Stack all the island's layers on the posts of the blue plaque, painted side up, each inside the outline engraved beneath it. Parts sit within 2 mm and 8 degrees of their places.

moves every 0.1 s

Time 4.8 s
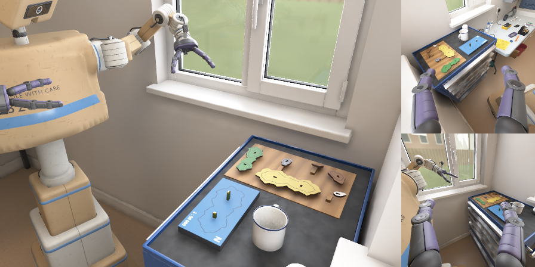C529 R403573440585507552552508415126t500426646i500574647e315610385 L491586533526550417404504473126t500575646i500426647e427580607

R498499500 L498498500
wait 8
L498499500500500499500t500499500i500501500
L501503496499501496500t500488500i500512500e505511499
L505507490498502493500t500488500i500512500e511522496
L510514482497504487500t500490500i500511500e512529494
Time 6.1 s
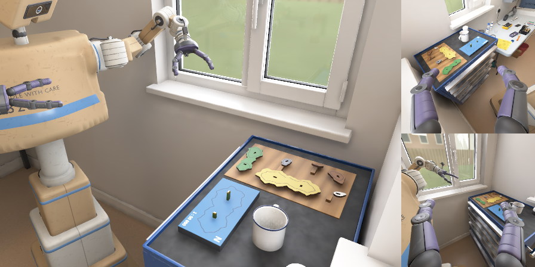C529 R403573440585507552552508415126t500426646i500574647e315610385 L492588531527547416404509474112t500565646i500436647e429584607

L515521475497506482500t500493500i500511500e508532492
L519526468496506476500t500494500i500511500e507536489
L522530462495506472500t500495500i500511500e506536488
L522532460497506469500t500494499i500511499
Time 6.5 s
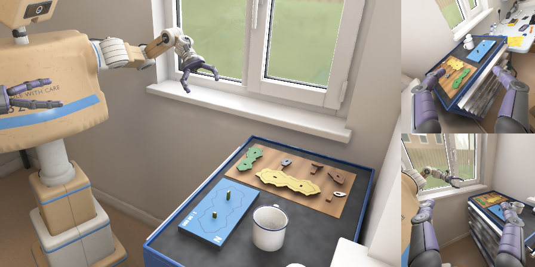C529 R403573440585507552552508415126t500426646i500574647e315610385 L501599518532533411409538481091t500556646i500449647e433598602

L522532460501505468500t500493500i500511495
L521531458507505465500t500492500i500512490
L519529458513504464500t500492499i500506493e525515484
L515524461520504465500t500492496i500503494e530506485
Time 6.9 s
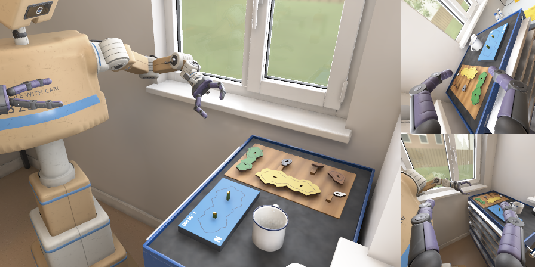C529 R403573440585507552552508415126t500426646i500574647e315610385 L510611503537523410431572491069t500548646i500462640e441607596

L511520465524505467500t500492493
L508515469528506470500t500494494i500501500
L505512472530507473500t500493500i500510498
L503509475532508475500t500501501i500500499
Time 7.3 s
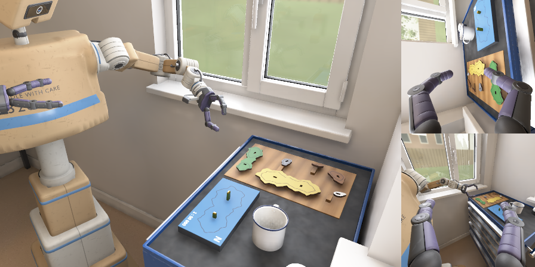C529 R403573440585507552552508415126t500426646i500574647e315610385 L515619488543536417471592525058t500538640i500464637e457601591

L502507478534509477500t500499497i500499500e553442477
L500504479535510480500t500494497i500506498e555431465
L497503478535511483500t500500498i500497501
L496503478536513486500t500501498
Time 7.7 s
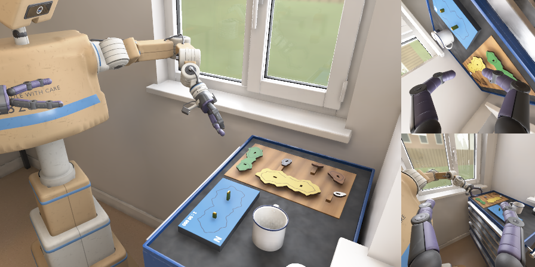C529 R403573440585507552552508415126t500426646i500574647e315610385 L516624478547561437508568573048t500534638i500469635e478576578

L497500481535513488500
L496498485533512491500i500498500
L496497488529511493500
L496498492521508496500
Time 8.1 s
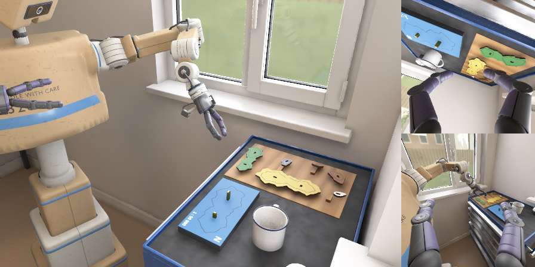C529 R403573440585507552552508415126t500426646i500574647e315610385 L516625472548577458529531591056t500536636i500464637e488558551

L497499495513505498500
L498499499507502499500
L498498500503501500500
hold
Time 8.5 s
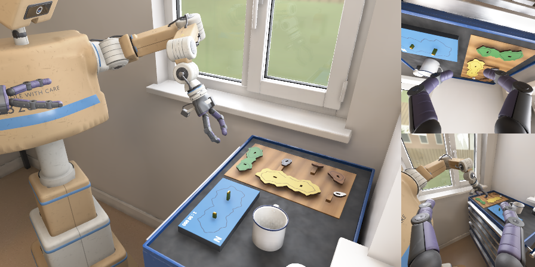C529 R403573440585507552552508415126t500426646i500574647e315610385 L515625471548582469536514592056t500536636i500464637e489554543

hold
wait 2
L498498501
L497497501
hold
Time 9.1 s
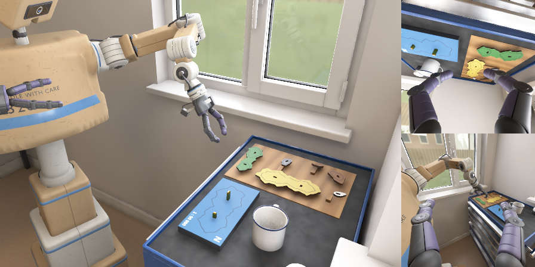C529 R403573440585507552552508415126t500426646i500574647e315610385 L515624471547583469536514592056t500536636i500464637e489553543

hold
hold
B501502498
B504510493
B508522485
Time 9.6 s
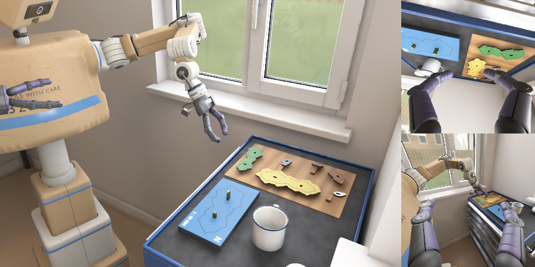C529 R403573440585507552551508414126t500426646i500574647e316610385 L515624470547582469536514592056t500536636i500464637e491553542

B513534476
B517543469
B521552463
L500499501 B523558459
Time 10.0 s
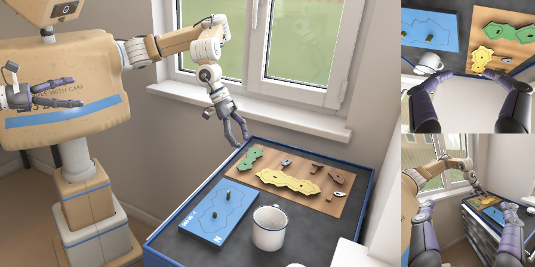C529 R419573442590507543542508410126t500426646i500574647e325610395 L534624460544583464545514588056t500536636i500464637e512554536

B524560457
B524560457
B523558459
B521553463
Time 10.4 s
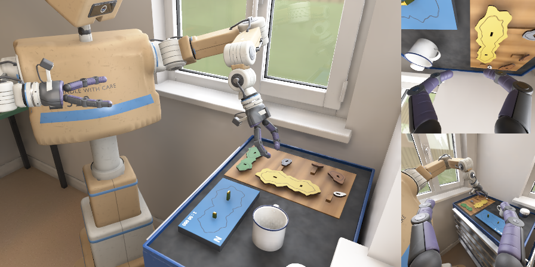C529 R438573442595507531531508405126t500426646i500574647e338610407 L554625447539583459556514582056t500536636i500464637e542553524

B518546468
B514535475
B510524482
B504511492
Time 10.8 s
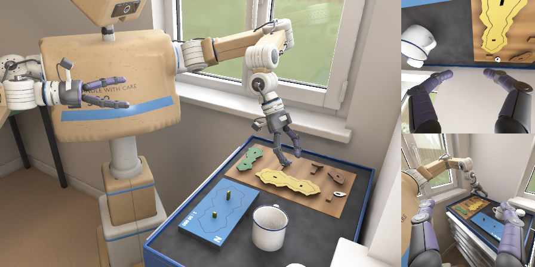C529 R448573441597507525524508403126t500426646i500574647e347610414 L564625438536583457561514578056t500536636i500464637e559553514

hold
hold
hold
hold
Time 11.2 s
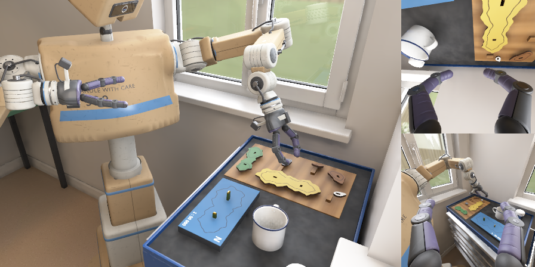C529 R447573441597507525524508403126t500426646i500574647e348610414 L564624438536582457561514578056t500536636i500464637e560553515

hold
hold
hold
hold
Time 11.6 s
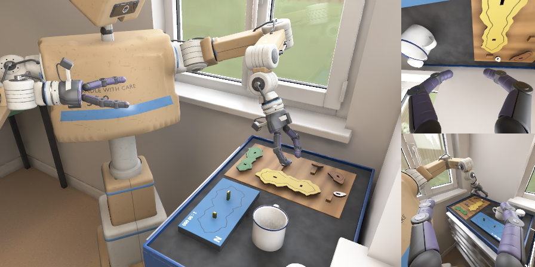C529 R448573441597507525524508403126t500426646i500574647e348610414 L564624438536583457561514578056t500536636i500464637e560553515

R498495501e498496500 L498495501e502505498
R499488501e496487500 L499488501e504507497
R499480501e494478500 L499480501e504503497
R499473501e495471498 L499473501e503498496
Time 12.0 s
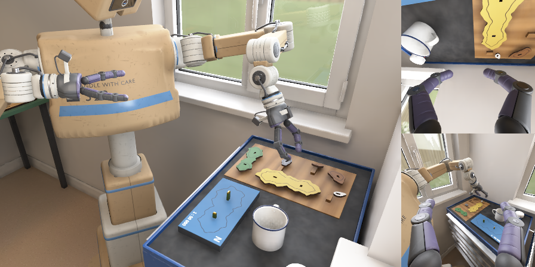C529 R448568441597507525524508403126t500426646i500574647e347604414 L564619438536583457561514578056t500536636i500464637e562555514

R498471501e496469496 L499471501e502493496
R498474501e497473498 L499474501e501488496
R498478501e497477500 L498477501e500482497
R499478501e497479501 L498478500e500480497
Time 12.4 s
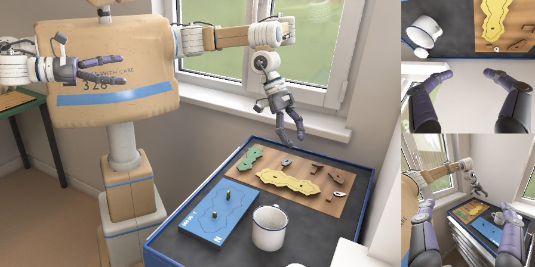C529 R448559441597507525524508403126t500426646i500574647e345593413 L564610438536583457561514578056t500536636i500464637e562550514

R499480501e496480502 L498480501e500480498
R498487501e495486504 L499487501e500485498
R498495501e496495503
hold
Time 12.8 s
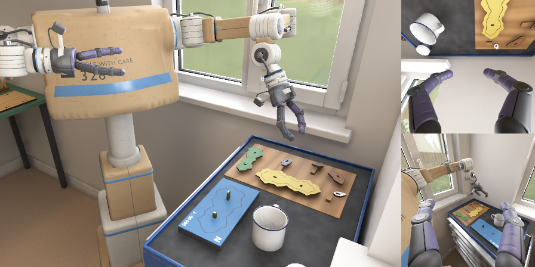C529 R448553441597507525524508403126t500426646i500574647e343586414 L564605438536583457561514578056t500536636i500464637e562544514

hold
hold
hold
L499505503501500501500
L500515505503500503500e500499501
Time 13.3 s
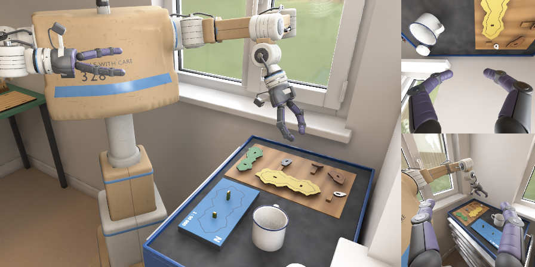C529 R448553441597507525524508403126t500426646i500574647e343586413 L564606438536583457561514578056t500536636i500464637e562545514

L502527507506500505500e499497498
L503537509508501506500e500503498
L504547511510501508500
L504553513512501509500
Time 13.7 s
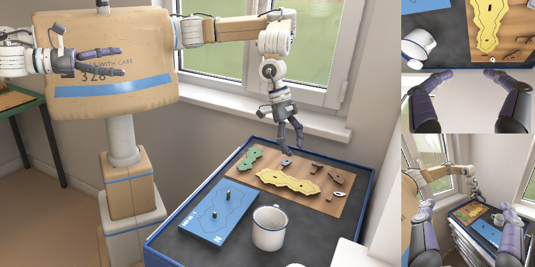C529 R448553441597507525524508403126t500426646i500574647e343586413 L566621441528590467560511579056t500536636i500464637e562546514

L506553516514501512500
L507547518516501513500
L507535518517501514500
L507524517516501513500
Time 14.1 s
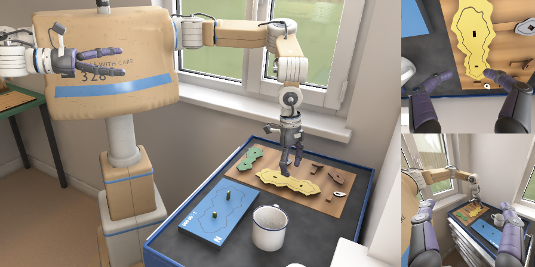C529 R448553441597507525524508403126t500426646i500574647e343586413 L568642449510599488560503580056t500536636i500464637e561553507

L504515513511500509500
L502509508507500505500
L500504505
L499500502501500501500
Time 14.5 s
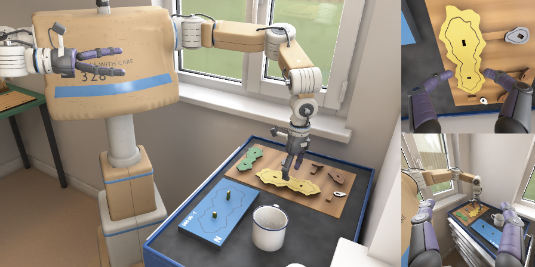C529 R448553441597507525524508403126t500426646i500574647e343586413 L570647453500600500561500580056t500536636i500464637e559555501

hold
hold
L498504501
L498511501
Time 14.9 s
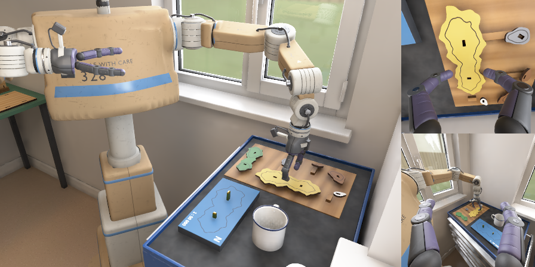C529 R448553441597507525524508403126t500426646i500574647e343586413 L570648453500600500560500580056t500536636i500464637e559556500

L499512501
L499509501
L499508502
L498507501t500498497i500503496
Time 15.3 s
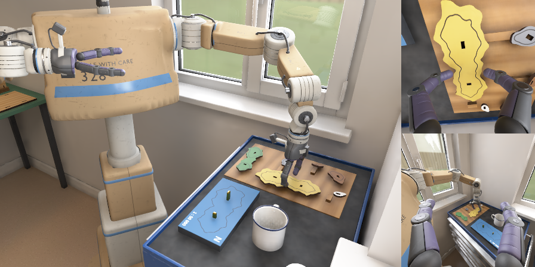C529 R448553441597507525524508403126t500426646i500574647e343586413 L570653453500600500560500580056t500536636i500464637e558559499

L499505500t500498499i500503499
L499503501t500493498i500511498
Lt500499499i500501500
L498499501t500497500i500506498
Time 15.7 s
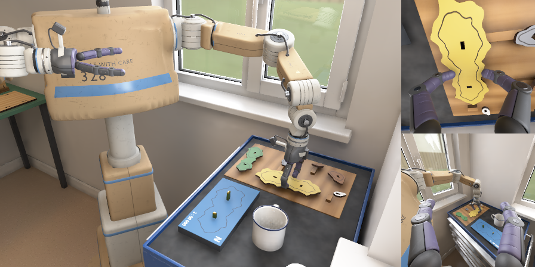C529 R448553441597507525524508403126t500426646i500574647e343586413 L570655453500600500560500580048t500533634i500469635e558560499

Lt500498500
Lt500498500i500504498
hold
L499497501t500497499i500504497
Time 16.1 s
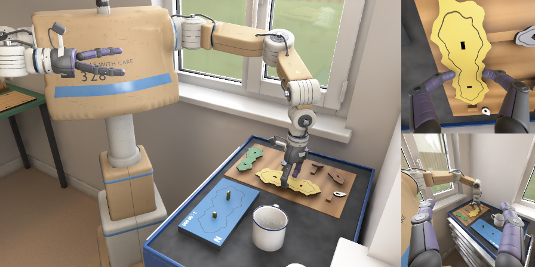C529 R448553441597507525524508403126t500426646i500574647e343586413 L570656453500600500560500580048t500534634i500469634e558560499

L499494501
L498491501
L498487501t500497498i500505498e500492499
L498486501t500496497e500491498
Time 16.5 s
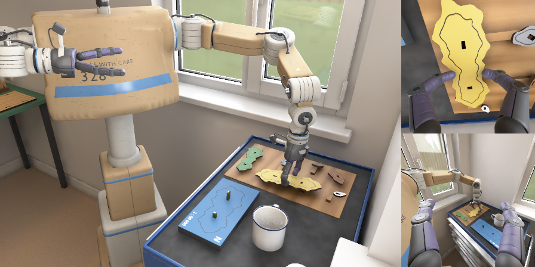C529 R448553441597507525524508403126t500426646i500574647e343586413 L570653453500600500560500580047t500533634i500469633e558558499

L499486501t500495497i500506497
L499489501t500494498i500507497
Lt500494498i500509496
L498497501i500510496
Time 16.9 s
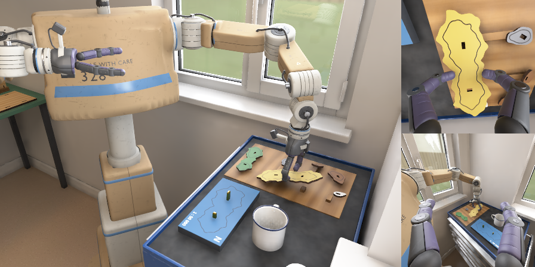C529 R448553441597507525524508403126t500426646i500574647e343586413 L570649453500600500560500580048t500533633i500469632e559556500

Lt500493497i500511496
hold
L499493501t500491496i500512495
L499485501
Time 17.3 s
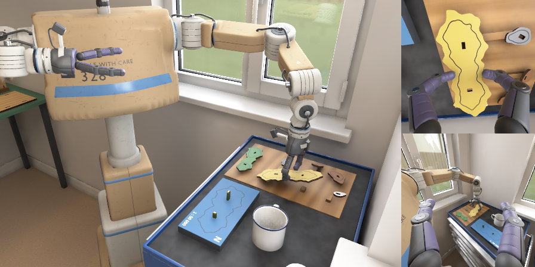C529 R448553441597507525524508403126t500426646i500574647e343586413 L570648453500600500560500580048t500533633i500469632e559555500

L497475500500501500500t500490496i500514494
L494467498501503500500e498480496
L486468494502509501500t500489496i500516494e495478490
L474477487503518502500e488480477
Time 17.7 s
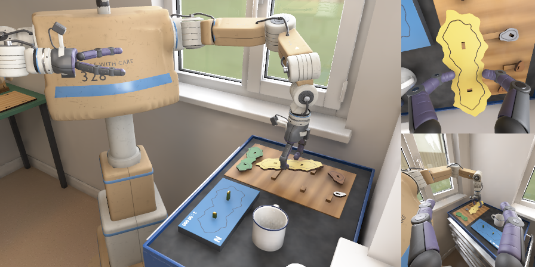C529 R448553441597507525524508403126t500426646i500574647e343586413 L566636451499600501568500574048t500533633i500469632e559548500

L465486481505526503500t500487495i500518493e482484467
L460491477506530503500e476490459
L457494476506532502500t500486494i500519492e471495456
L457495477506532502500i500520491e467495457
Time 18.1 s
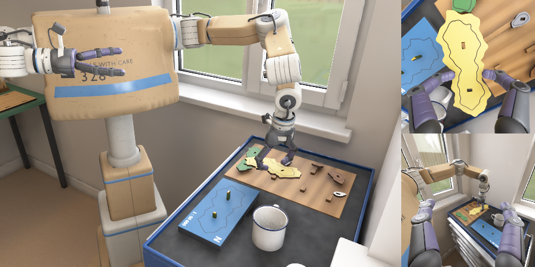C529 R448553441597507525524508403126t500426646i500574647e343586413 L550633441498599511593498538048t500533633i500469632e550543486

L455497477507532502500
L456498478507531501500
L455500477507532499500
L456501477506532498500
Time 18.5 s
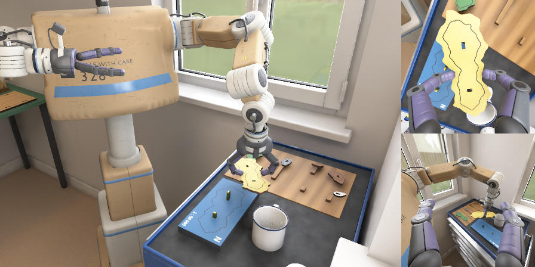C529 R448553441597507525524508403126t500426646i500574647e343586413 L535633432503598520600497498048t500533633i500469632e532542468

L457502478505531498500
L458503479505531498500
L463504482505528497500
L470505486504522497500
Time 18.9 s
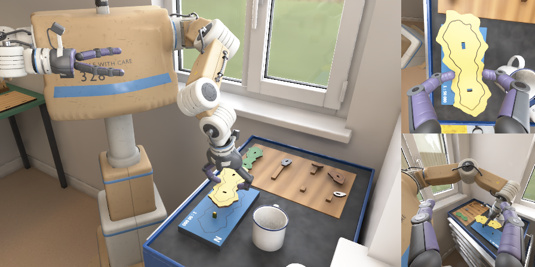C529 R447553441597507525524508403126t500426646i500574647e343586413 L516635422518595524587496452048t500533633i500469632e509546457

L479508491502515498500
L489514496500509499500
L497518500
L501518502500501500500
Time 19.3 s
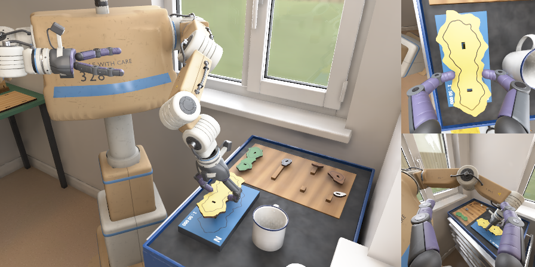C529 R447553441597507525524508403126t500426646i500574647e344586413 L512642419522595523581495442048t500533633i500469632e498552455

L501512503
hold
hold
hold
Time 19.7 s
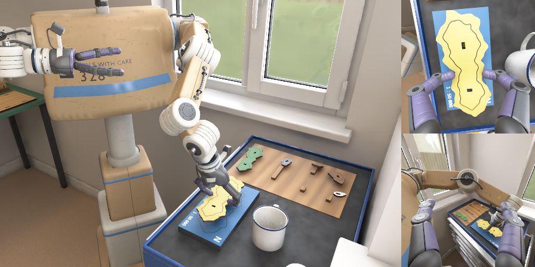C529 R447553441597507525524508403126t500426646i500574647e343586413 L512644419522595523581495442048t500533633i500469632e497555454

hold
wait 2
L502499505
Lt500485494i500521492
L502498505
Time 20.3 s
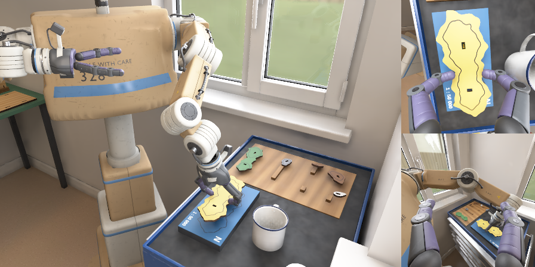C529 R447553441597507525524508403126t500426646i500574647e343586414 L512644420522595523581495442048t500533633i500469632e498555455

L501498504
hold
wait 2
R501502502e499503500 Le500500500
R501508502e498508499 Le501501500
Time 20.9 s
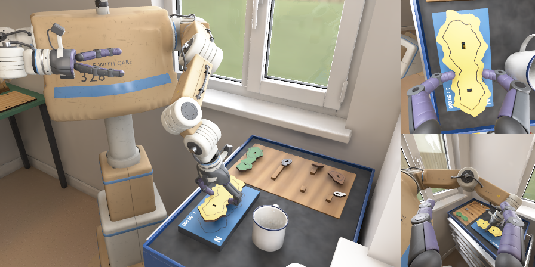C529 R447554441597507525524508403126t500426646i500574647e343587413 L513644420522595523581495442048t500533633i500469632e498554455

R500512502e498512499 Le501504500
R500513502e499514500 Le501506500
R501513502e499514500 Le500506500
R501512502e499513500 Le499506500
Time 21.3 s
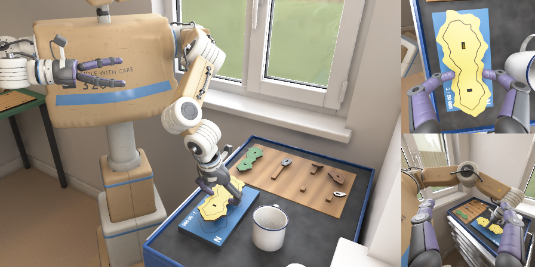C529 R447561441597507525524508403126t500426646i500574647e342592413 L513644420522595523581495442048t500533633i500469632e500555455

R501507502e499508499
hold
hold
hold
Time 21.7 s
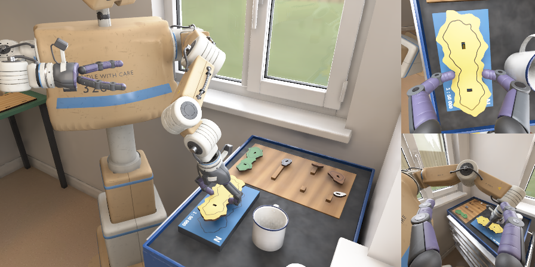C529 R447562441597507525524508403126t500426646i500574647e342594413 L513644420522595523581495442048t500533633i500469632e500556455

hold
R500499502
L501500503
L501503503
R501499502 L501505503501500500500
L501505503
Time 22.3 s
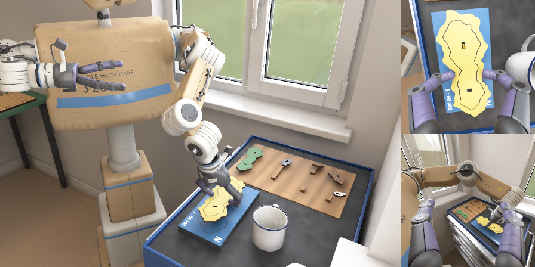C529 R447562441597507525524508403126t500426646i500574647e342594413 L513646420522595524581496442048t500533633i500469632e499557455

L500505503
L501506503
L501507503
L500507503
